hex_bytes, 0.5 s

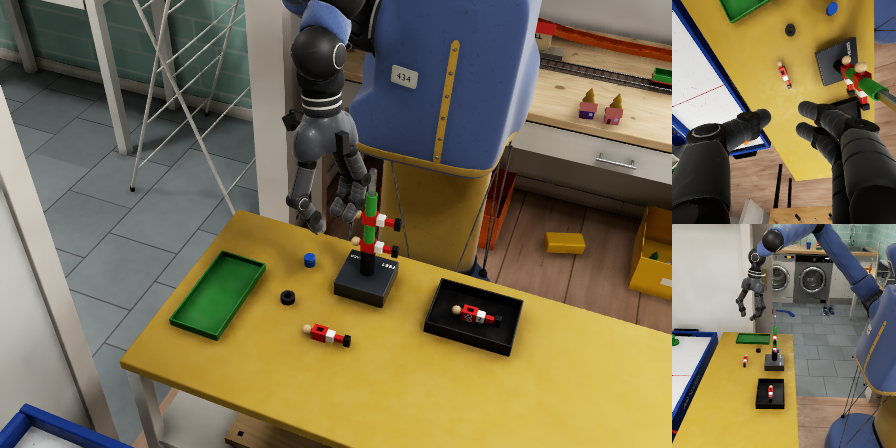R 2 765 878, 7 98 -20, 74 8 67, 33, tips 0 -28 177, 15 27 178, -15 27 178. Camera 1042, 1 67 74, 100 -2 0

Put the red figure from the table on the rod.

87C772D8271C96A4BBC8D800800800800800800800800800
